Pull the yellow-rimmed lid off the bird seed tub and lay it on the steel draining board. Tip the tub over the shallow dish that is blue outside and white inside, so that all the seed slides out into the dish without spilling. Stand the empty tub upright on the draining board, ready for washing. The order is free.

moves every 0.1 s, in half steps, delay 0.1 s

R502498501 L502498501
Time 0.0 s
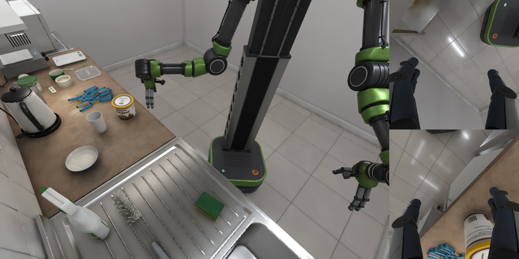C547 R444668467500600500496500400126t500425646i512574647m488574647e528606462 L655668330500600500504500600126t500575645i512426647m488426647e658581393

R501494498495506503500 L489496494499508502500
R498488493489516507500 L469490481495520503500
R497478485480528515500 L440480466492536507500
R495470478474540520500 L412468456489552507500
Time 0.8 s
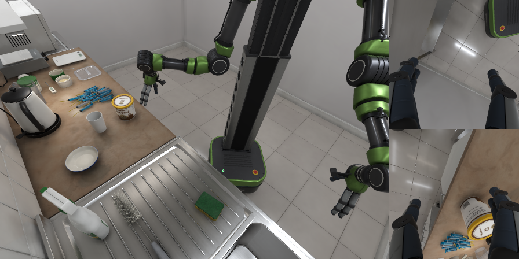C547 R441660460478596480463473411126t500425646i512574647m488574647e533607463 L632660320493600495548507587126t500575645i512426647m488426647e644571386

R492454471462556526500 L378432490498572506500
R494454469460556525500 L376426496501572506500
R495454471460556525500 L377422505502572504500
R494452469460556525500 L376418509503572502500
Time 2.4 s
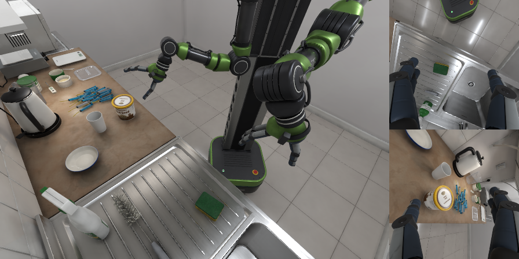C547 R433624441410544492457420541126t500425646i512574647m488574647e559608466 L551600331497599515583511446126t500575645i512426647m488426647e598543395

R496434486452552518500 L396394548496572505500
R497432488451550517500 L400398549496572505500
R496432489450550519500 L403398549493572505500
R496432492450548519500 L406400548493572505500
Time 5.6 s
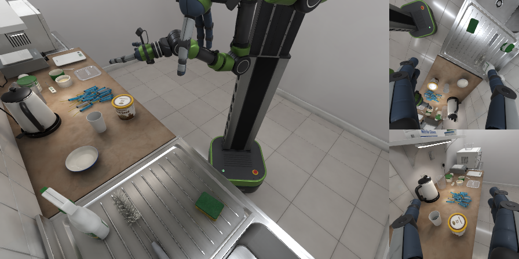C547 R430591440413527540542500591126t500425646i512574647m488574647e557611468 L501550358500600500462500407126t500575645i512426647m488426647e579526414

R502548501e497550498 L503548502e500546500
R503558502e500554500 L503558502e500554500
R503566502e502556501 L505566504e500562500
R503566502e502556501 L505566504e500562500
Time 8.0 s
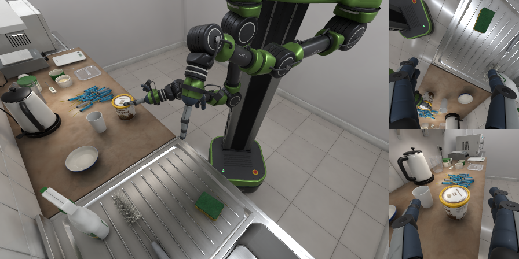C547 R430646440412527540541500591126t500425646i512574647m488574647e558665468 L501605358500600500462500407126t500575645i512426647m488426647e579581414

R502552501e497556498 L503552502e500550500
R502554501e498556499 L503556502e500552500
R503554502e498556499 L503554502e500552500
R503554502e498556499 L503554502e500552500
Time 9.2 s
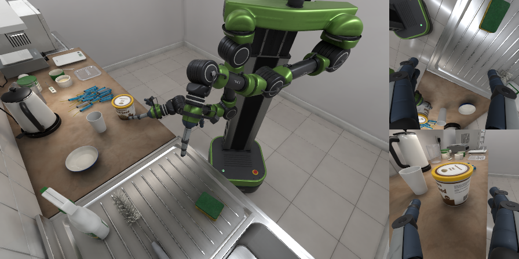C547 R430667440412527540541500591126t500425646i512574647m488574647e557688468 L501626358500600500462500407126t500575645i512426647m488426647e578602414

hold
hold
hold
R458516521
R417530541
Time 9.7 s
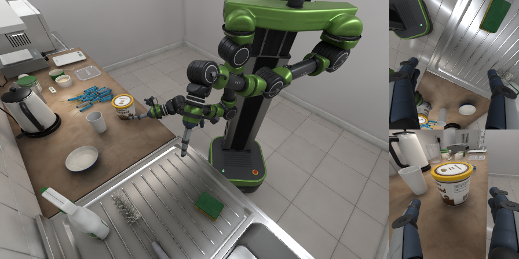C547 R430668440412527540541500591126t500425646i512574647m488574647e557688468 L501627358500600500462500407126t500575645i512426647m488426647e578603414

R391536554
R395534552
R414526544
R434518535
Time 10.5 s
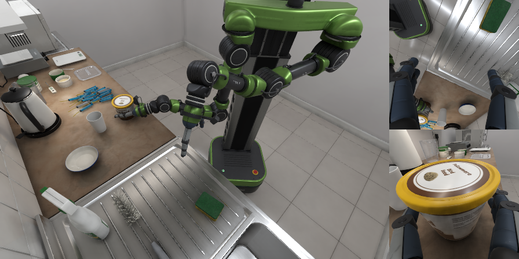C547 R407675451412527540541500591126t500425646i512574647m488574647e543688463 L501627358500600500462500407126t500575645i512426647m488426647e579603414

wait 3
R500498500
R501498498
hold
hold
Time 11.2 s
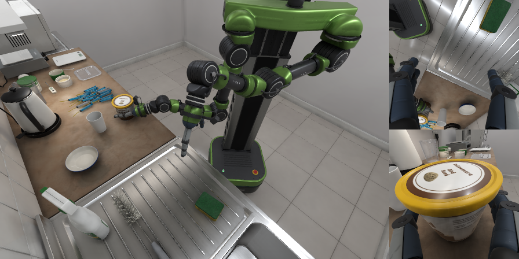C547 R406675451412527540542500591126t500425646i512574647m488574647e542688463 L501627358500600500462500407126t500575645i512426647m488426647e579603414

hold
Rt500504500i500496500m500496500
Rt500512500i500488500m500488500
Rt500512500i500489500m500489500
Rt500511499i500490499m500490499
Rt500511499i500490499m500490499
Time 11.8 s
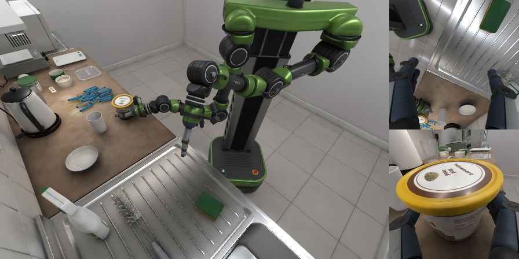C547 R406675451412527540541500591108t500437646i512562647m488562647e542688463 L501627358500600500462500407126t500575645i512426647m488426647e579603414

Rt500511500i500489500m500489500
Rt500506501i500496501m500496501
Rt500519502i500487502m500488502
Rt500531500i500477502m500478502
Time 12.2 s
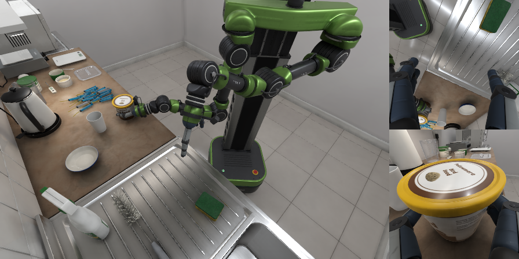C547 R406675451412527540541500591096t500444646i512557647m488557647e542688463 L501627358500600500462500407126t500575645i512426647m488426647e579603414

Rt500531499i500475501m500476501
R503496500t500532497i500471499m500471499
R515486484497498500500
R533474462497494500500
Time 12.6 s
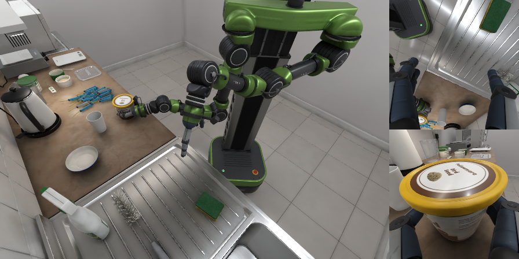C547 R407675450412527540541500591091t500447646i512555647m488555647e543688463 L501627358500600500462500407126t500575645i512426647m488426647e579603414

R554464431500488500500 L503498502
R574458406500484500500
R585460389500482500500
R591460381500482500500
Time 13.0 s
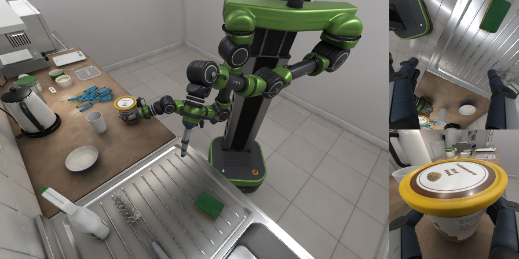C547 R417669436410528533534500594090t500447646i512555647m488555647e547688463 L501627358500600500462500407126t500575645i512426647m488426647e579603414

R592464379500480500500
R592464379500480500500
R592466379498480499500
R595466379500480500500
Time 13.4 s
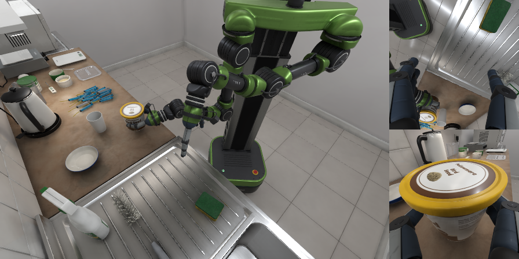C547 R431664416407528523524500597090t500447646i512555647m488555647e550688465 L501627358500600500462500407126t500575645i512426647m488426647e578603414

R595468379500478500500
R597470380500478503500
R597476380499476504500
R600482380499474504500
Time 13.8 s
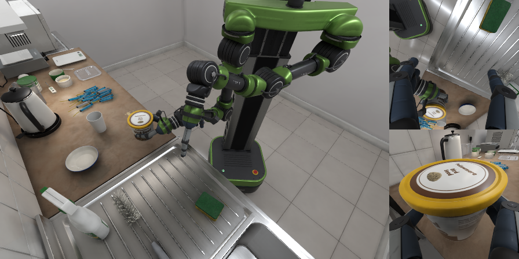C547 R447659396404527512512500599090t500447646i512555647m488555647e550688464 L501627358500600500462500407126t500575645i512426647m488426647e578603414

R603488382501470506500
R604494384501468506500
R608498389502468504500
R611502391503470502500
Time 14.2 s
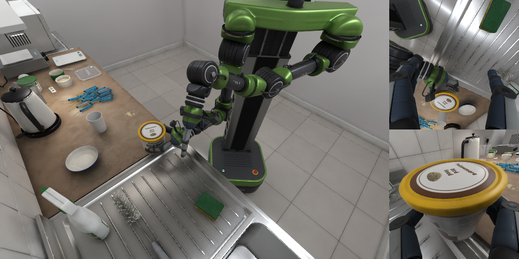C547 R463658376403524496496499600090t500447646i512555647m488555647e549688463 L501627358500600500462500407126t500575645i512426647m488426647e578603414

R618502399504470498500
R625500410504472495500
R636494431503472492500
R641486456501472493500
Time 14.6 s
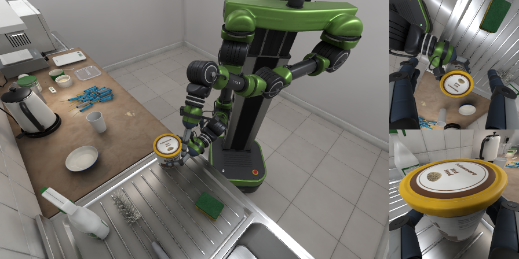C547 R483659360405526482480497598090t500447646i512555647m488555647e549688460 L501627358500600500462500407126t500575645i512426647m488426647e578603414

R625482484497474495500
R597482503495478496500
R558488510496486499500
hold
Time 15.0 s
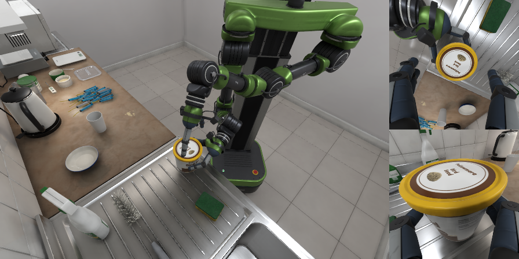C547 R500656358409528469468499595090t500447646i512555647m488555647e550688464 L501627359500600500462500407126t500575645i512426647m488426647e578603414

hold
hold
hold
hold
L502524504500488500500
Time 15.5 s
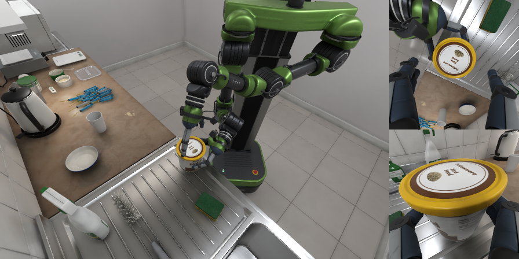C547 R501656358409527468467500594090t500447646i512555647m488555647e550688465 L501627358500600500462500407126t500575645i512426647m488426647e578603414

L500548503500476500500
L500564503500474500500
L500564503
L502556504
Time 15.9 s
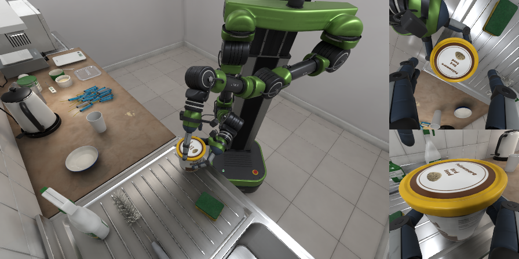C547 R501656358409527468467500594090t500447646i512555647m488555647e550688465 L501634358500600500473500404126t500575645i512426647m488426647e578606415

L502544504500496500500
L503526502
hold
hold
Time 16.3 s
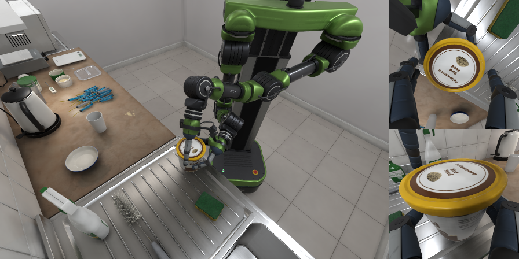C547 R501656358409527468467500594090t500447646i512555647m488555647e550688465 L501641359500600501475501403126t500575645i512426647m488426647e579609415

L503500502
hold
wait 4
L502496501
hold
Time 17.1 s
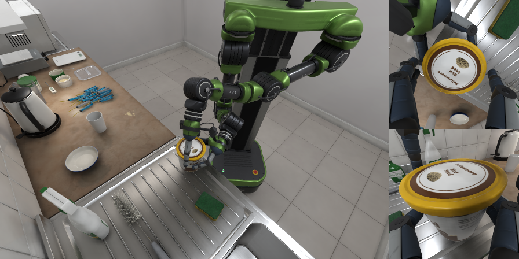C547 R501656358409527468467500594090t500447646i512555647m488555647e550688465 L501642358500600501475501403126t500575645i512426647m488426647e579609415

hold
L503498502
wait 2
Lt500491500i500509500m500509500
Lt500488500i500512500m500512500
Lt500489500i500511500m500511500
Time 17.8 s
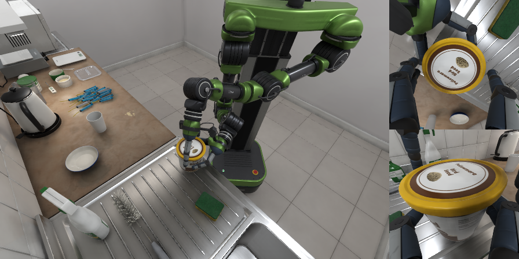C547 R501656358409527468467500594090t500447646i512555647m488555647e550688465 L501642358500600501475501403121t500570646i512432647m488432647e579608415

Lt500499500i500501500m500501500
Lt500487504i500509503m500509503
Lt500474504i500520504m500519504
Lt500467502i500525503m500525503
Lt500469502i500525503m500525503
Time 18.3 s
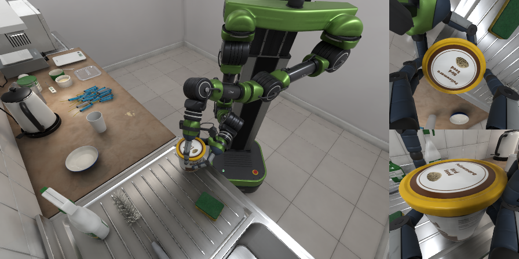C547 R501656358409527468467500594090t500447646i512555647m488555647e550688465 L501642358500600501475500403110t500563647i512436647m488436647e579608415

L503496502t500468501i500528502m500528502
L503492502
L503486502
L503476502
L503466502
L503458502
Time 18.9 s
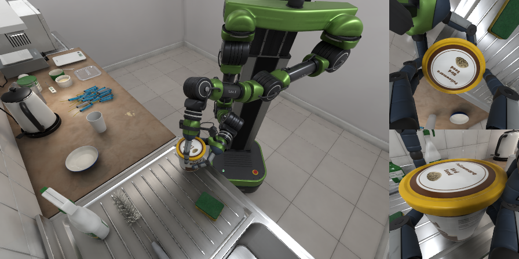C547 R501655358409527468467500594090t500447646i512555647m488555647e550688464 L501640358500600501475501403109t500563647i512436647m488436647e578607415

L500452503
L502462504
L500472503
L502480501
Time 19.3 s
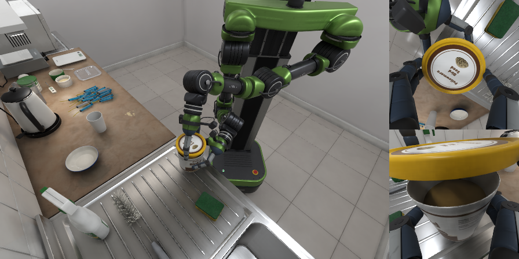C547 R501656358409527468467500594090t500447646i512555647m488555647e550688465 L500634358500600500475500403109t500563647i512436647m488436647e578602415

hold
hold
hold
hold
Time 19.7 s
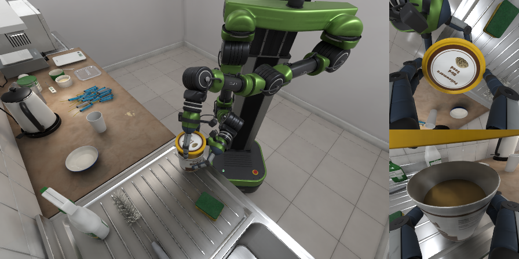C547 R501656358409527468467500594090t500447646i512555647m488555647e550688465 L500632358500600501475501403109t500563647i512436647m488436647e578600415

Rt500525499i500478500m500479500 L502498478493514502500t500473501i500523502m500523502
R499498504t500521499i500481500m500482500 L499498453489526504500t500477502i500520502m500520502
R481500521500498500500t500519500i500483500m500483500 L499498440489534504500t500480502i500519502m500519502
R455502538500496500500t500517500m500484500 L499498443489532504500t500482502i500518502m500517502
R417500557500494500500t500517500i500484500m500485500 L499498459492524504500t500483502i500516502m500516502
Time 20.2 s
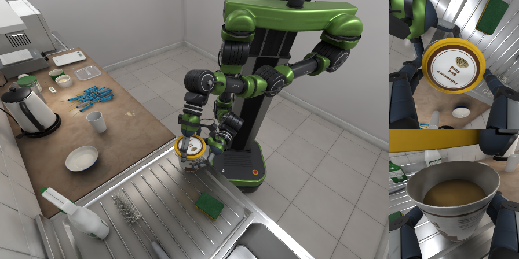C547 R500656359409527468466500594092t500447645i512556647m488555647e550688467 L500632351498600496462496407110t500563646i512436647m488436647e580599412

R387496566503490500500t500516500i500484500 L499498476493516502500i500515502m500515502
R363490568504486501500t500516501i500485501m500486501 L501498488t500483503i500514502m500514502
R352486562506484502500t500515501i500486501 L504500495499504502500t500484503
R348484554508482503500t500514501i500487501m500487501 L504512498499508502500m500513502
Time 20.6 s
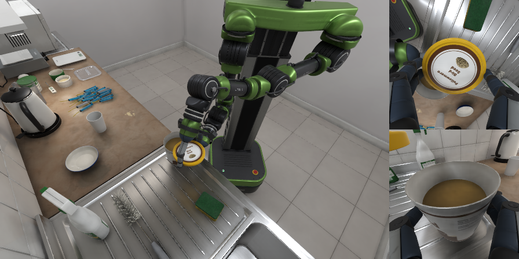C547 R481656369412529463461498592093t500445645i512555647m488555647e553688471 L499632346497600493454492411110t500564646i512436647m488436647e580599410

R346480547510480503500t500515501 L504530498499516502500t500484503i500513502
R343480541513480506500t500516501 L503556500499524502500
R341480537516478505500 L503574500499526502500
R340482535519480505500 L503588500500524500500t500485502
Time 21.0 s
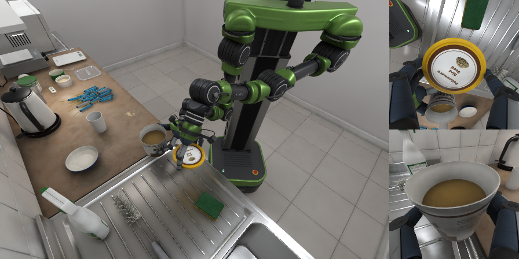C547 R455654376416530455451491587093t500445645i512556647m488555647e544688460 L499638346495600493446492416111t500564646i512436647m488436647e582608410

R340484535521480506500 L504594498500520500500
R340486535523482506500 L504594498500516500500
R342490533525482507500 L504592498499512502500
R342494533528482507500 L504586501
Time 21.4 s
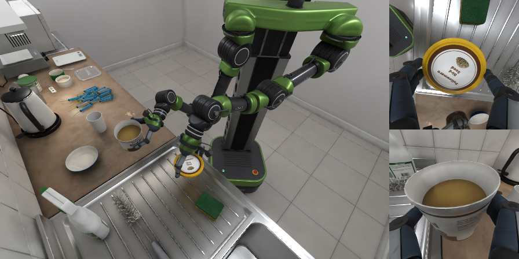C547 R429653381420533450442480579093t500445645i512556647m488555647e522683452 L499653345495600493437492422111t500564646i512436647m488436647e584617409

R340498532529484508500 L504576501
R341500530533484510500 L503564502
R343504531535486510500 L503554502
R344512533539486513500 L503544502
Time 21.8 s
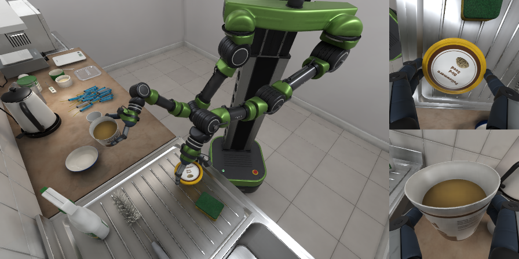C547 R402653385424538448436464568093t500445645i512556647m488555647e499672449 L499666345494600493436491424111t500564646i512436647m488436647e585622410

R346518534544488515500 L503538502500502500500
R354528533549490518500 L505532504
R367532530554492519500 L505524504
R403530523555496521500 L505520504
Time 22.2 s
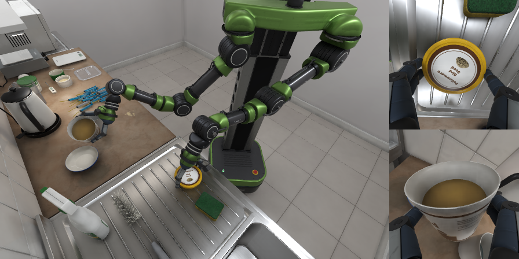C547 R377657391424544452436444552093t500445645i512556647m488555647e482657447 L499672345494600493435491424111t500564646i512436647m488436647e586623410

R440522514555498523500 L505514504
R476508504554500525500 L505508504
R497498495553500524500
R505492491550500524500
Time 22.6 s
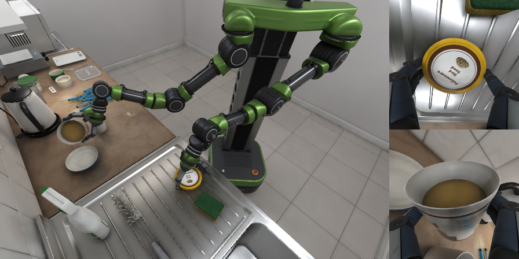C547 R366661393419546465443424530093t500445645i512556647m488555647e479652442 L499675345494600493435491424111t500564646i512436647m488436647e586623410

R509490489548502523500
R509490489541502519500
R507490491532502515500
Rt500517500i500486500m500486500
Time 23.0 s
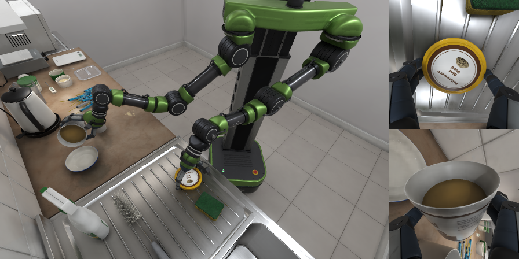C547 R367660391413544477453412509093t500445645i512556647m488555647e481652436 L499675345494600494435492424111t500564646i512436647m488436647e586623410

R504494498509500505500
R503496502
hold
hold
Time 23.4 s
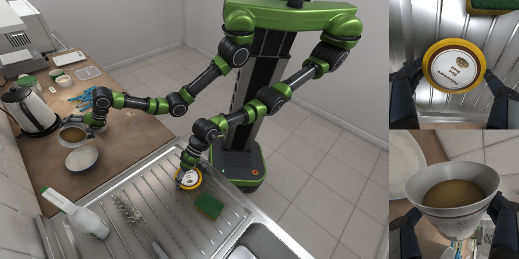C547 R367659391412543479455411504093t500445645i512555646m488555646e482652435 L499675345494600494435492424111t500564646i512436647m488436647e586623410

hold
Rt500516501m500487501
Rt500515501i500487501
R503498500506500502500i500488501m500488501 Lt500492502i500506501m500506501
